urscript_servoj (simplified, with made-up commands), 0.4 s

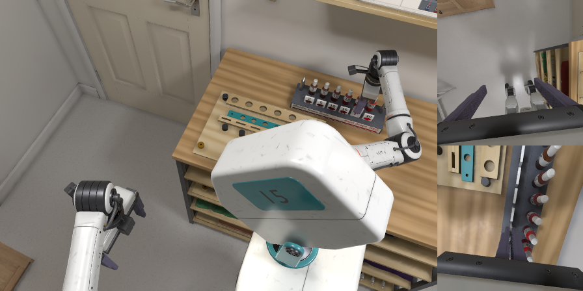R joints -62 36 90 81 -115 102 -66, -55 -716 78, 0 0 -100, 2 -100 0, 5. L joints 117 25 -94 94 -65 96 -111, 432 86 306, 0 0 -100, 0 -100 0, 128. Torso joints 389. Base. Camera 128 234 1172, 19 -47 -86, -93 -38 0
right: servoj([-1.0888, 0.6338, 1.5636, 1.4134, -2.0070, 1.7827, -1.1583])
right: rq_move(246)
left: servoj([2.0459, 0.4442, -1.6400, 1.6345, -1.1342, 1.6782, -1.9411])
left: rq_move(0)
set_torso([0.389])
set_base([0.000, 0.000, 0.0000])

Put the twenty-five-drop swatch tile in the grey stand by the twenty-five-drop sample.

right: servoj([-1.0851, 0.6298, 1.5564, 1.4155, -2.0088, 1.7772, -1.1577])
right: rq_move(255)
set_base([0.000, 0.000, -0.0001])
